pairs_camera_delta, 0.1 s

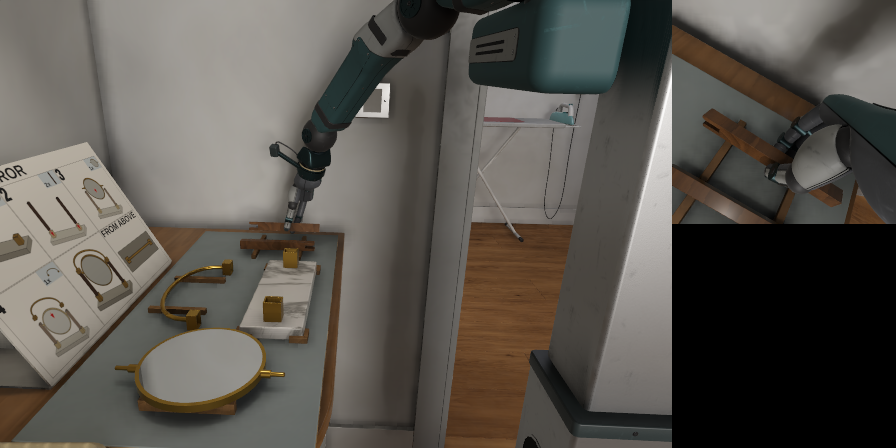R -114 4 1085, -33 94 -7, 3 8 100, 9, tips 15 36 124, 21 60 125, 4 60 125. Base. Camera 417, 2 -95 -33

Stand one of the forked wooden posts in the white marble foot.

position x=+7 y=-17 z=-24 rotation rx=+3.6 ry=+0.8 rz=+5.5 grip=-9 thumb thumb_x=+1 thumb_y=+14 thumb_z=-5 index index_x=+0 index_y=-10 index_z=-4 middle middle_x=+0 middle_y=-6 middle_z=-3
